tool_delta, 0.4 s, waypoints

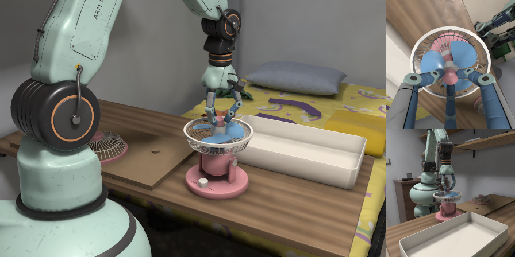R 70 421 1016, 0 100 1, -100 0 1, 28, tips 0 -22 146, 19 11 146, -19 11 147. Base. Camera 628, 0 41 91, 100 0 0

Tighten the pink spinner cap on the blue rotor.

R500499500500500503482t500510496i489493494m514492493 B500500500
